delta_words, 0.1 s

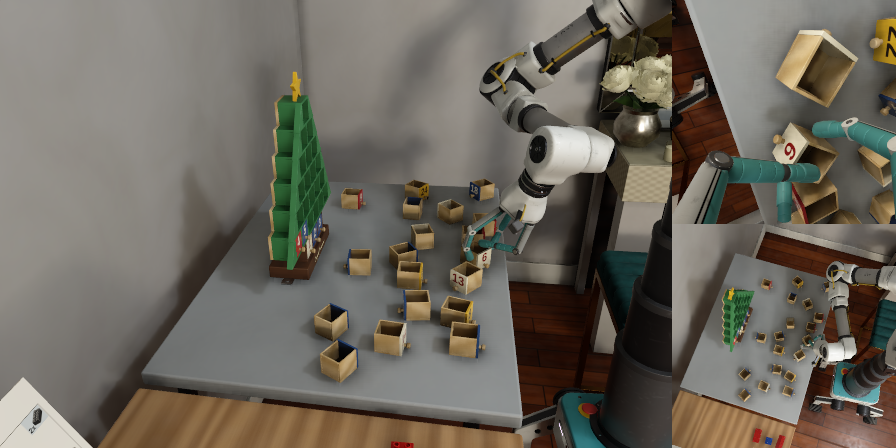R 284 622 1004, -25 91 33, -54 -41 73, 57, tips 0 30 179, 33 19 199, -33 19 199. Camera 653, -2 47 88, 100 5 0

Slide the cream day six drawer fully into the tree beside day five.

R left 1 down 2 tipaway 0 open 1t500500500i500500500m500500500
